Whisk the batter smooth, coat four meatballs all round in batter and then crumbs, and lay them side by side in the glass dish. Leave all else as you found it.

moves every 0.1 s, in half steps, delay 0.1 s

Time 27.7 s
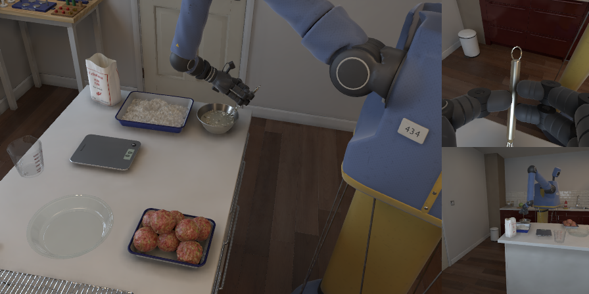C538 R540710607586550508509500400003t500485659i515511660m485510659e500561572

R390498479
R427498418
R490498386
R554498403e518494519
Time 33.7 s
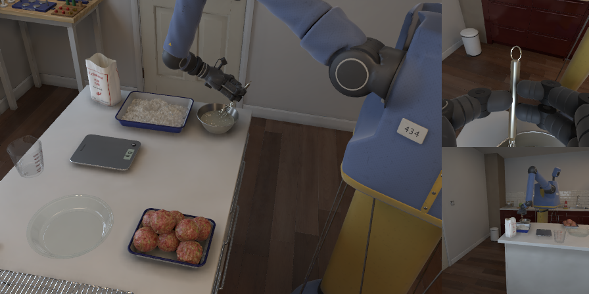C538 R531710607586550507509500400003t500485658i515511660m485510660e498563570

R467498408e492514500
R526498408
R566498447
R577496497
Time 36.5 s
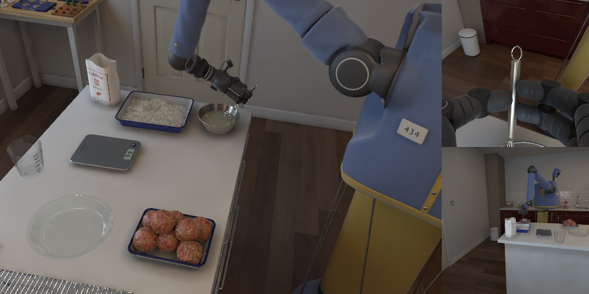C538 R537710608586550507509500400003t500485658i515511660m485511660e500561571

R401500447
R456498399e490516498
R521498388
R579496429
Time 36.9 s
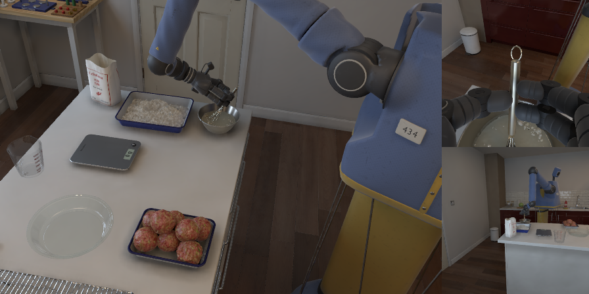C538 R527711592586550509510501400003t500485658i515511660m485510661e499562571

R604496488
R580498545
R533500579
R482498572
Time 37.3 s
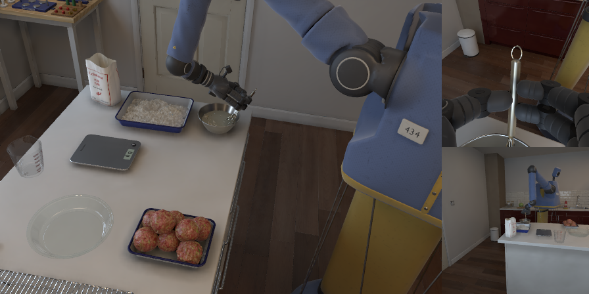C538 R542711598586550508509500400003t500485658i515511660m485510660e502559573

R449496542
R442496502
R453498467
R479496445
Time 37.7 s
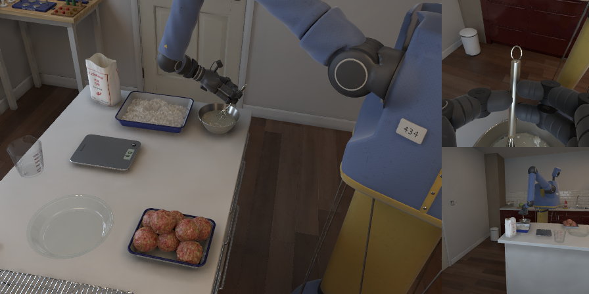C538 R530711601586550508509500400003t500485658i515511660m485510660e498562571

R508496438
R547498454t500513491
R574500480
R575498531e514498517
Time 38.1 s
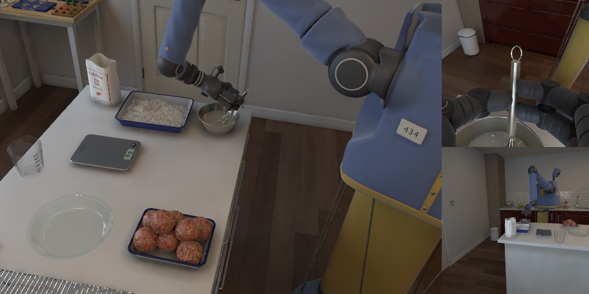C538 R538711591586550509510501400003t500485658i515511660m485510660e501559572

R551498578
R489498594
R432496580
R399496515
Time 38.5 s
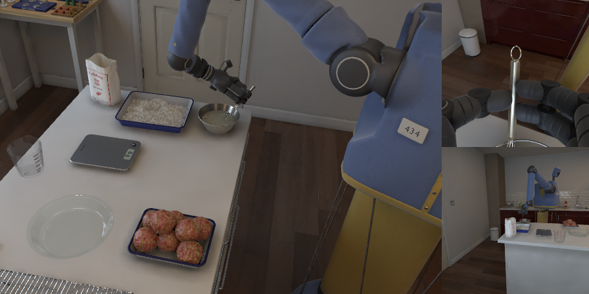C538 R537710608586550508509500400003t500485658i515510660m485510660e500561572

R403498448
R457498398
R521498382
R583498422
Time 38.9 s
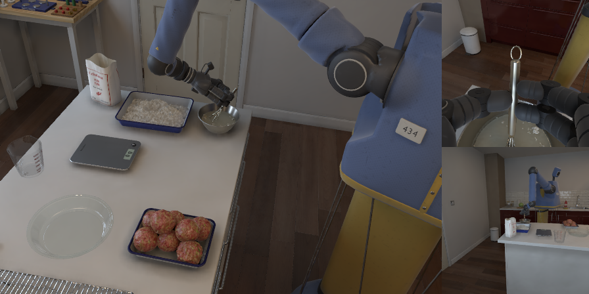C538 R527711592586550509510501400003t500485658i515510660m485510661e498562571

R614498481
R596498550e519492518
R549498594
R481498594
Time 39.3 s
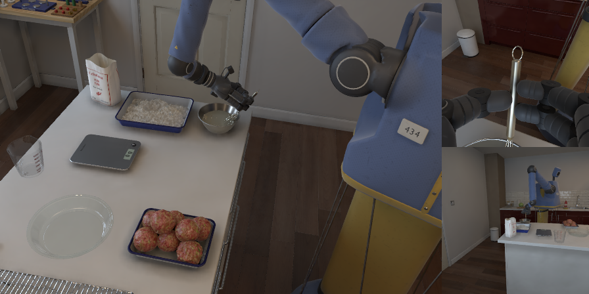C538 R544711598586550508509500400003t500485658i515511660m485510660e503559574

R430496563
R419496504
R439498453
R480496431
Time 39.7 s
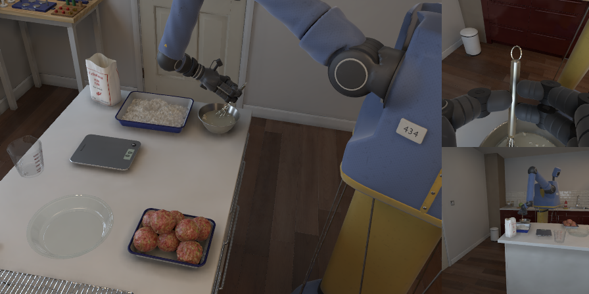C538 R529711602586550508509500400003t500485658i515511660m485510661e498563571

R519496436
R548498461
R558500489
R554498526
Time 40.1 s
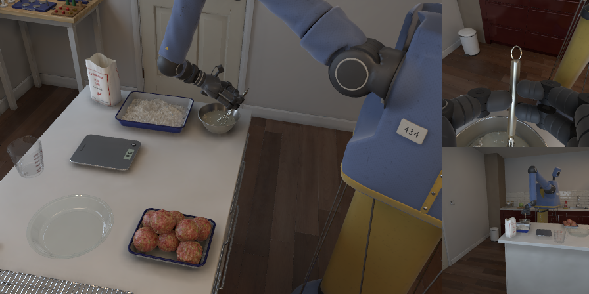C538 R537710593586550509510501400003t500485658i515511660m485510661e501560572

R538498555
R495496571
R451496562e476534495
R419498515
